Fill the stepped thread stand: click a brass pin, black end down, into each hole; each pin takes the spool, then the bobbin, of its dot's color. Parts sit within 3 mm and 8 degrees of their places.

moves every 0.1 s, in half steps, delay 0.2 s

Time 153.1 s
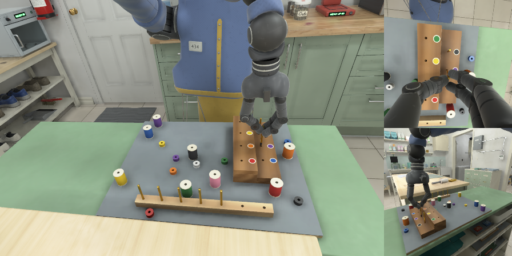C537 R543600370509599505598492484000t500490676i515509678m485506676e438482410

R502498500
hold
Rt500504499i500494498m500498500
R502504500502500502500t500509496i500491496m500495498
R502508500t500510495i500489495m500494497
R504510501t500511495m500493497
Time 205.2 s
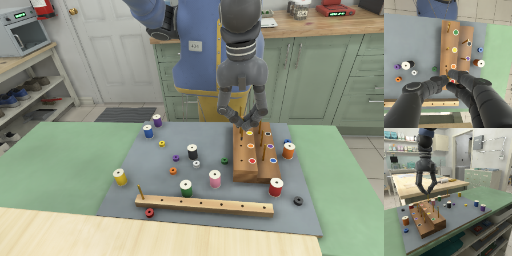C537 R527586363509600505598492484000t500490676i515509678m485506676e432467422

R504526513
R503524507
R504518501
R504512501
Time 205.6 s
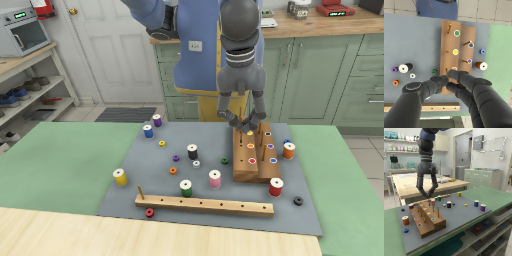C537 R527592365509600505598492484000t500490676i515509678m485506676e431470420

hold
R502500502
hold
hold
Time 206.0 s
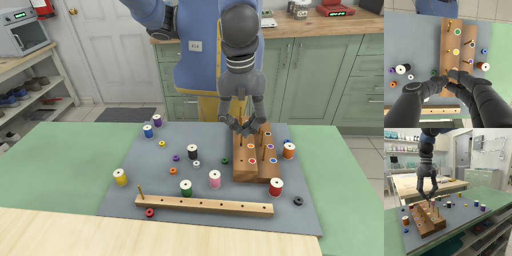C537 R527594365509600505598492484000t500490676i515509678m485506676e431471419

R502504500t500505498i500492497m500498500
R500508498502500498500t500509496i500489495m500495498e501508494
R500510498t500511495i500488495m500494498
R502510500i500488495
R504508501
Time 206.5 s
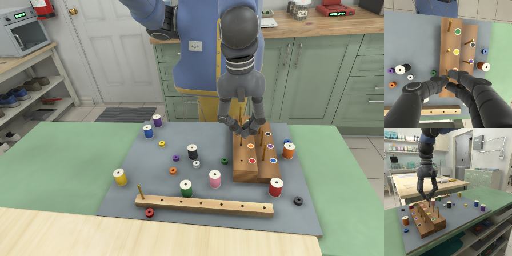C537 R526595365509599506598492484000t500491676i515508678m485505676e431471419

R504506501m500496498
hold
hold
Rt500507497i500491497m500497499
